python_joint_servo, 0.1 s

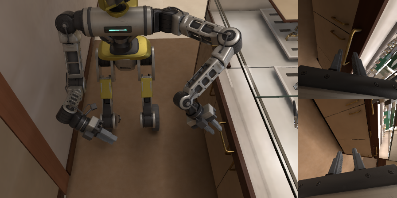R joints 21 1 -5 97 -125 86 -146, 495 -33 764, 27 81 -51, 13 50 86, 26. L joints 102 49 -127 104 56 -92 55, 471 393 777, 21 69 -69, 0 71 71, 26. Torso joints 272. Camera 1000 103 1631, -64 2 -77, 4 100 -1
right.servo_j([0.365, 0.021, -0.084, 1.695, -2.183, 1.499, -2.545])
right.gripper.move(0.026)
left.servo_j([1.786, 0.856, -2.211, 1.814, 0.969, -1.608, 0.968])
left.gripper.move(0.026)
torso.move(0.272)

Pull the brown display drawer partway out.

right.servo_j([0.365, 0.021, -0.084, 1.694, -2.183, 1.498, -2.546])
left.servo_j([1.697, 0.894, -2.164, 1.748, 0.896, -1.562, 0.921])
left.gripper.move(0.025)
torso.move(0.273)
